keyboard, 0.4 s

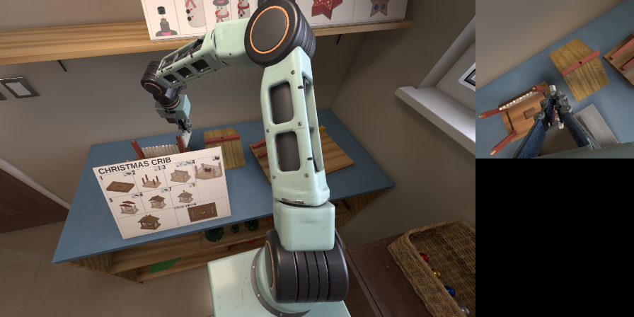R -210 530 582, 2 94 34, 100 0 -6, 7. Base. Head -14 51. Camera 766, 0 78 63, 100 0 0

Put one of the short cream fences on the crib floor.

> a115 s13 q7 x7
